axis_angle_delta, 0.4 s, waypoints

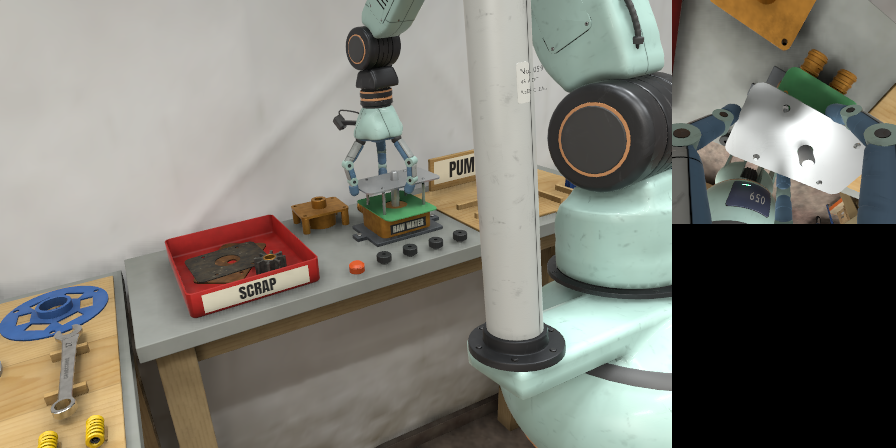R 421 70 99, -1 0 -100, -2 -100 0, 100, tips 0 -58 147, 50 29 146, -51 29 146. Base. Camera -411 515 408, 86 -35 -38, -41 -91 -9

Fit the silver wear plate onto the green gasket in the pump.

position: 0.0 0.0 -0.5; rotation: -0.96 -0.27 -0.10 0.2; gripper: 8.5; thumb: 0.0 0.5 0.0; index: -1.1 -0.3 0.0; middle: 1.0 -0.4 0.0
base: 0.0 0.0 0.0
